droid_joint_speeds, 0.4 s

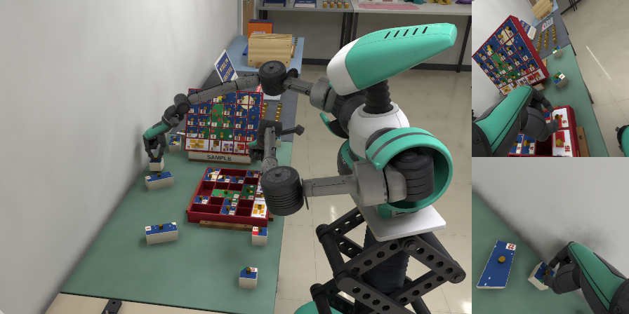R joints 112 49 -121 61 99 -38 15, 695 -408 64, 0 0 -100, 100 -5 0, 1, tips 15 35 124, 16 57 126, 7 44 68, -10 41 61, -21 40 55. L joints 86 -7 -88 92 67 -58 17, 311 -282 71, -2 -1 -100, -11 99 -1, 8, tips 16 -31 123, 16 -63 125, 7 -44 72, -10 -41 64, -21 -39 58. Torso joints 199. Base. Camera 533 1078 826, -8 -88 -46, -100 9 0

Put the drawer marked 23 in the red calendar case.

[0.38, 0.10, -0.07, 0.40, -0.40, -0.36, 0.68, 1.00, 0.000, 0.000, 0.000, 0.000, 0.000, 0.000, 0.000, 0.000, 0.000, 0.000, 0.000, 0.000, 0.000, 0.000, 0.000, 0.17, 0.38, 0.13, 0.14, 0.89, -0.05, -1.20, 0.94, -0.001, 0.001, 0.001, 0.000, 0.002, 0.001, 0.000, 0.000, -0.001, 0.000, 0.001, 0.000, -0.001, 0.001, 0.000, -0.005, 0.000, 0.000, 0.000]
